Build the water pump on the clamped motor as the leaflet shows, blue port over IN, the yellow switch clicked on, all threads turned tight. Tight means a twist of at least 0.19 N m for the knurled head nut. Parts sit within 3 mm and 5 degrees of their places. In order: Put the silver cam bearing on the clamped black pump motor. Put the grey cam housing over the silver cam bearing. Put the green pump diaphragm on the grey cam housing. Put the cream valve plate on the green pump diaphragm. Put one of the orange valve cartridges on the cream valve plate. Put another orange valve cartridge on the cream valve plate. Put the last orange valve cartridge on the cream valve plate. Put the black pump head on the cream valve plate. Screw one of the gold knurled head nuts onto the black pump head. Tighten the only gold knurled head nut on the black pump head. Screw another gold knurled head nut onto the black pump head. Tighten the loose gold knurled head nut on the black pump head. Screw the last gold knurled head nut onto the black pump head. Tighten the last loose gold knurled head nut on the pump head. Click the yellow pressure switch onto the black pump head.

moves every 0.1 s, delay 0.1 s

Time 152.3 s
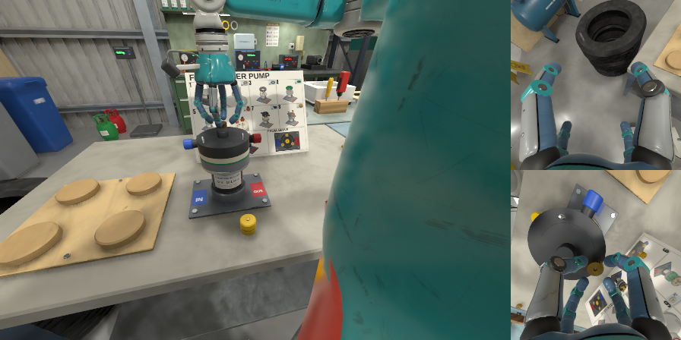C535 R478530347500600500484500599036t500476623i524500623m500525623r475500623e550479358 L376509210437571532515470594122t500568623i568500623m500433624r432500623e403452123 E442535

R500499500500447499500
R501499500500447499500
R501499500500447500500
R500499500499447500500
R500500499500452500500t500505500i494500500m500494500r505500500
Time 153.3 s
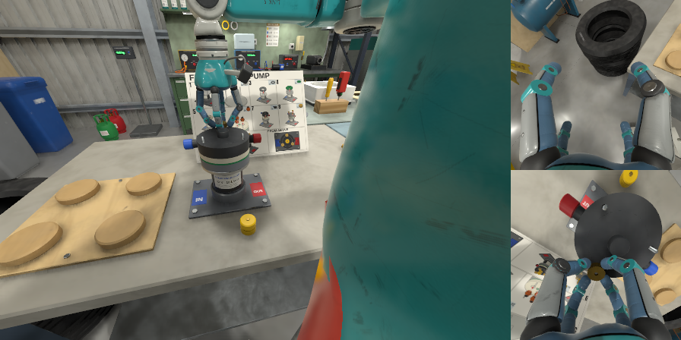C535 R478533347500600500400500494024t500482623i519500623m500518623r481500623e550478358 L376509210437571532515470594122t500568623i568500623m500433624r432500623e403452123 E442535

Rt500505497i489500495m500489495r508500495
R500499500500508500500t500508495i484500493m500485493r511500493
R501499500500528500500t500509495i485500493m500485493r511500494
R501498500500545500500m500486493
R501498500500551500500i484500492m500485492r511500494
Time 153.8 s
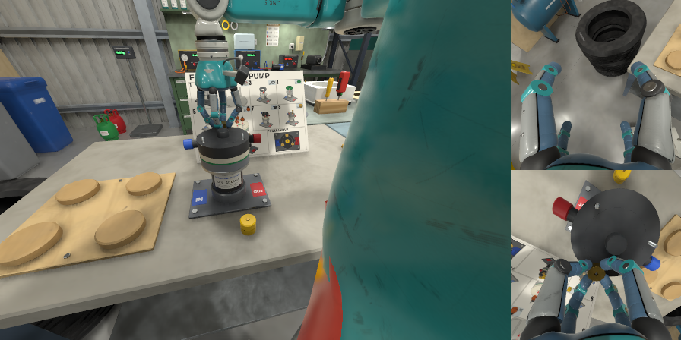C535 R478533347500600500401500513019t500484622i517500623m500516623r484500622e550479358 L376509210437571532515470594122t500568623i568500623m500433624r432500623e403452123 E442535

R501498500501552500500i485500493m500486493r510500495e499507499
R501498500501552500500i484500492r511500494
R500498500500552501500i485500493r510500495
R500498500500552501500i484500492r511500494
R500498500500551500500t500510494i483500491m500484491r513500493
